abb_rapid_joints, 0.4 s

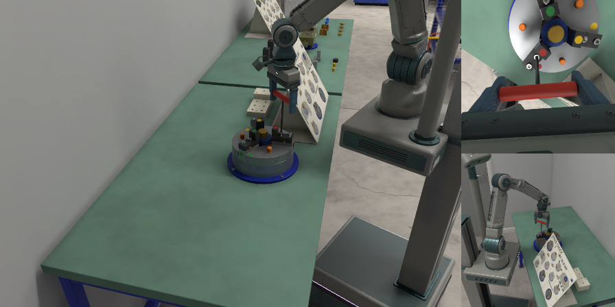R joints -87 21 -37 113 15 52 -27, 309 359 1079, 0 -2 -100, 93 -36 0, 95. Torso joints 595. Base. Camera -357 1366 1679, 56 -62 -55, -76 -65 -4
MoveAbsJ [-86.7,20.5,-37.5,112.9,15.0,52.3,-27.2], vmax, fine, tool0;
g_MoveTo 95.1;
Set_torso [595.3];
Set_base [0.0,0.0,0.0];

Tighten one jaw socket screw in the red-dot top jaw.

MoveAbsJ [-94.3,22.9,-47.4,113.1,21.7,53.7,16.1], vmax, fine, tool0;
g_MoveTo 85.2;
Set_base [0.0,0.1,0.0];
